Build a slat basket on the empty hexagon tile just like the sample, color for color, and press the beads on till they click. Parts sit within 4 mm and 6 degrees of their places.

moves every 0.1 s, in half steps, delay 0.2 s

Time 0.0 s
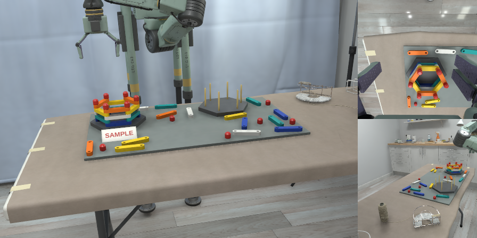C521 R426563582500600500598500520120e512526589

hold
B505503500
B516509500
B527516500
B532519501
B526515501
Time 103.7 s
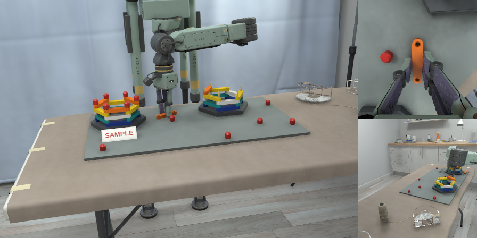C521 R486611560500600500439500579018e563548608

hold
hold
R502484501
R507464499500502500500
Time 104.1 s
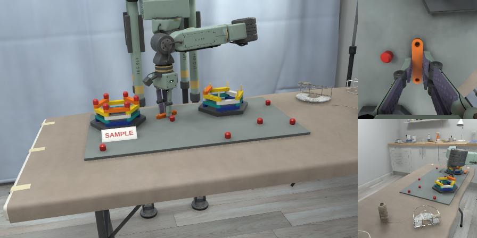C521 R486611560500600500439500579017e563548608

R530448500500508500500e510488524
R552442500500514500500
R572440502500518500500
R580440502501520498500
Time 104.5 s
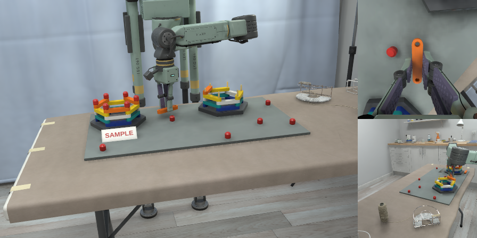C521 R490603560500600499442500581017e566545613

R586442500501522498500
R588446501501522498500e516476563
R592462502501522498500e513470566
R599476501501522498500e513488561
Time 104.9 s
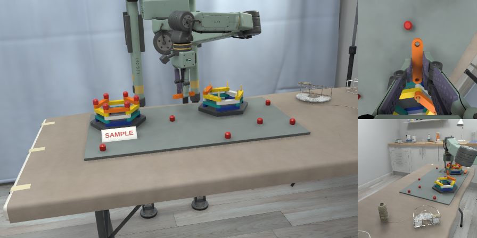C521 R508590560499600499455500589017e571542627

R601490502500522500500e511492560
R598498500500520500500e507486556
R588502501501518498500e505494541
R572506500501516498500
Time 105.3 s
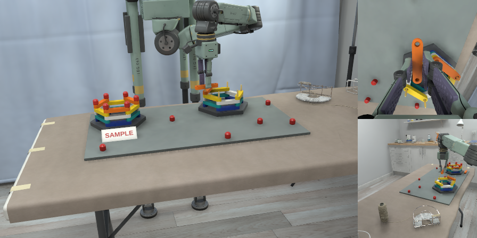C521 R529585561499600500470500595017e573539640

R547506500498510499500
R525504500498506499500
R509500500
hold
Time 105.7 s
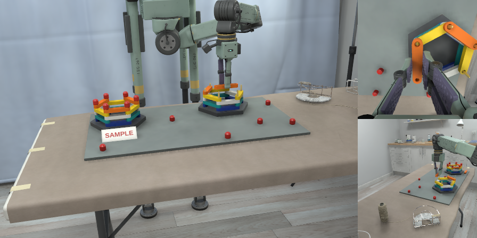C521 R542586561499600500479500598017e574541644

hold
R500510500
R500522500
R500530500
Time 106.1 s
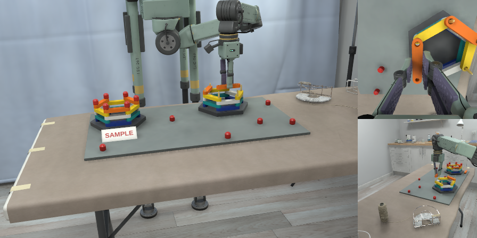C521 R543587561500600500480500598017e574541644

R500532500
R500528500
R500520500500500500516
R500510500
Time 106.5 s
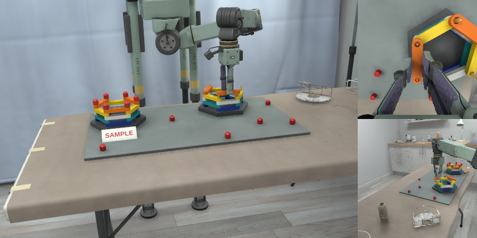C521 R543593561500600500480500598017e575544645

hold
hold
hold
hold
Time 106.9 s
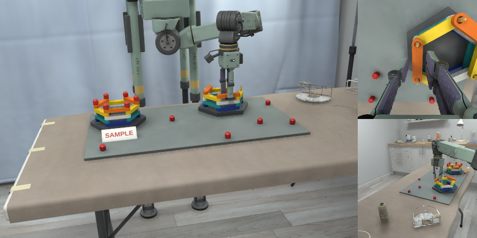C521 R543595561500600500480500598033e575545645

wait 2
R500482500
R496464500
R481456501
R462460503
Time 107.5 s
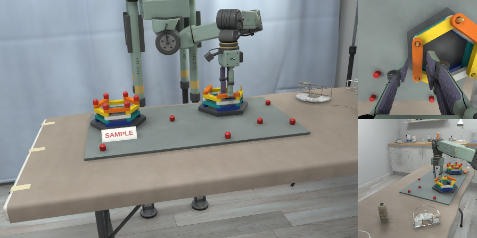C521 R543591561500600500480500598033e575543644

R433474503
R407488505
R393498509
R393498509
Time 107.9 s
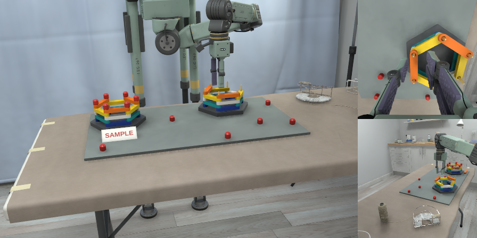C521 R529585562500600499480501598033e573538639

R390498507
R390498507
R392498508
R392496506
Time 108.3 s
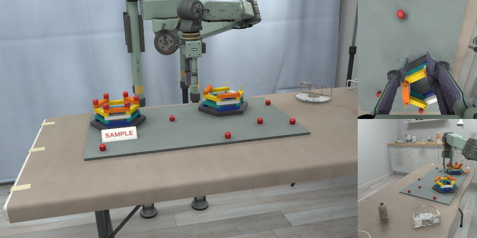C521 R505585563501600500480501598033e568533628

R392498506502498501500
R390498507e456498413
R389498509e450506410
R389498509499500502500e441500414
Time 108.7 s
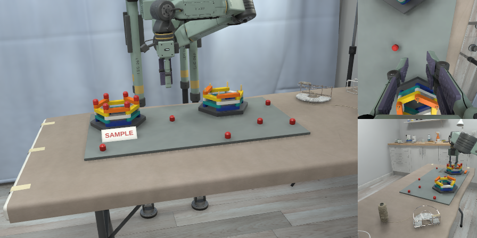C521 R482584565501600500479500598033e559528611

R392498506e436512412
R390498507e428508414
R391500505e420490428
R392500506e415502430
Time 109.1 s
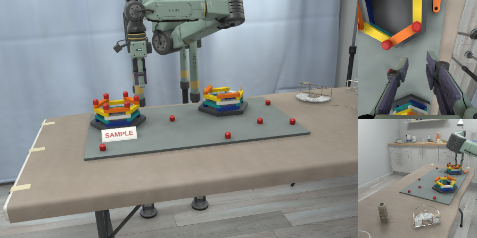C521 R458584567501600500479500598033e544529592

R390500507e407516428
R395504505499498502500e408508442
R406508506
R419516507499500502494
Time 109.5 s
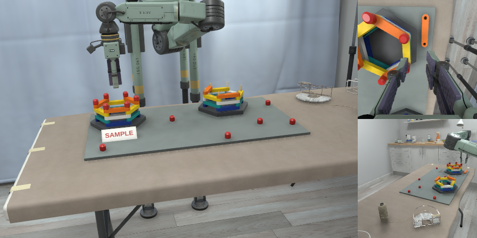C521 R435584569501600500479500598033e524530578

R446542503
R473568499
R491580500
R500576500
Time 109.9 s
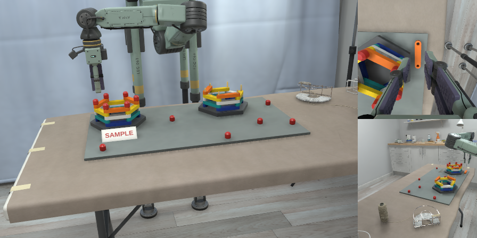C521 R423592570501600500479500598027e513532572

R502552501
R502526501
R500510500
hold
